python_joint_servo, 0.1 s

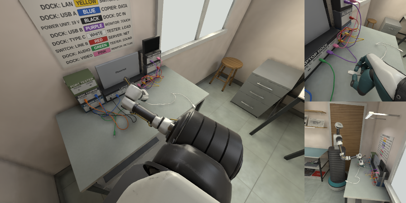R joints 6 28 94 -7 -87 115, 441 -496 869, 43 1 -90, -26 -96 -13, 2, tips 17 34 107, 19 57 109, 7 45 63, -10 43 56, -22 42 51. Torso joints 396. Base. Head -56 48. Camera 40 -70 1496, 36 -55 -75, -83 -56 1
arm.servo_j([0.106, 0.483, 1.638, -0.129, -1.524, 2.007])
arm.gripper.move(0.002)
arm.move_thumb(0.017, 0.034, 0.107)
arm.move_index(0.019, 0.057, 0.109)
arm.move_middle(0.007, 0.045, 0.063)
arm.move_ring(-0.010, 0.043, 0.056)
arm.move_little(-0.022, 0.042, 0.051)
torso.move(0.396)
base.move(0.000, 0.000, 0.000)
head.move(-0.978, 0.841)

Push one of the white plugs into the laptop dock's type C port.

arm.servo_j([0.190, 0.369, 1.495, -0.372, -1.481, 2.081])
arm.gripper.move(0.001)
arm.move_thumb(0.020, 0.055, 0.093)
arm.move_index(0.022, 0.037, 0.094)
arm.move_ring(-0.011, 0.043, 0.056)
